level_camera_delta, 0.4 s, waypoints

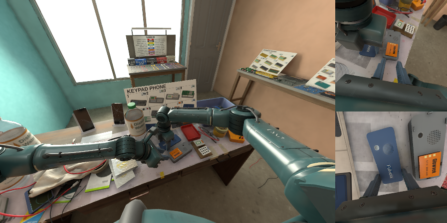R -18 517 402, 0 100 0, 58 0 -81, 57. L -15 459 299, 57 73 37, 56 -1 -83, 30. Base. Head -14 36. Camera 532, 0 59 81, 100 0 0

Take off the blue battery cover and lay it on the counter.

R500502500500500501511 L501500500
